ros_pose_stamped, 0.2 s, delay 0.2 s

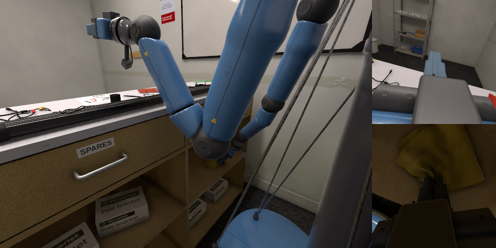R 454 -305 422, 46 30 -84, 48 -88 -5, 9. L 576 322 1145, 97 20 12, 20 -98 0, 0. Camera -40 567 1041, 64 -69 -34, -74 -67 -2
right_pose: {position: {x: 0.4543, y: -0.3053, z: 0.4219}, orientation: {x: -0.930, y: -0.230, z: -0.269, w: 0.095}}
right_gripper: {position: 0.0087}
left_pose: {position: {x: 0.5756, y: 0.3224, z: 1.1451}, orientation: {x: -0.658, y: -0.069, z: -0.746, w: 0.076}}
left_gripper: {position: 0.0000}

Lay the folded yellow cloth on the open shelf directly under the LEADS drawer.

right_pose: {position: {x: 0.4531, y: -0.3034, z: 0.4187}, orientation: {x: -0.927, y: -0.245, z: -0.282, w: 0.031}}
right_gripper: {position: 0.0063}
left_pose: {position: {x: 0.5762, y: 0.3222, z: 1.1449}, orientation: {x: -0.658, y: -0.069, z: -0.746, w: 0.077}}
